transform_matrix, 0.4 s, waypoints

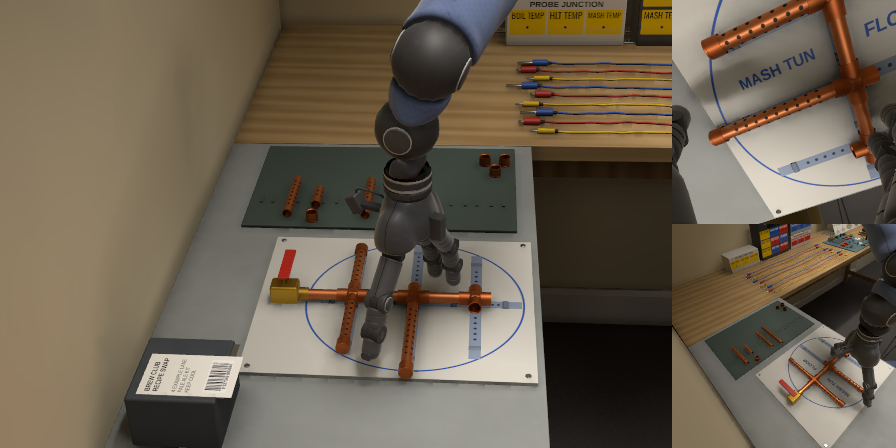R 627 119 57, 1 -2 -100, 3 -100 2, 152, tips 0 -97 173, 15 96 174, -15 93 176. Base. Camera -17 1129 913, 51 -68 -52, -82 -58 -5
matrix: 0.999 0.032 0.014 0.627 0.032 -0.999 -0.018 0.119 0.013 0.018 -1.000 0.057; gripper: 0.152; thumb: 0.000 -0.097 0.173; index: 0.015 0.096 0.174; middle: -0.015 0.093 0.176
base: 0.000 0.000 0.000

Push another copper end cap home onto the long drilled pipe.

matrix: 0.895 0.446 0.032 0.628 0.447 -0.893 -0.046 0.119 0.008 0.055 -0.998 0.051; thumb: 0.000 -0.103 0.169; index: 0.015 0.103 0.171; middle: -0.015 0.103 0.171
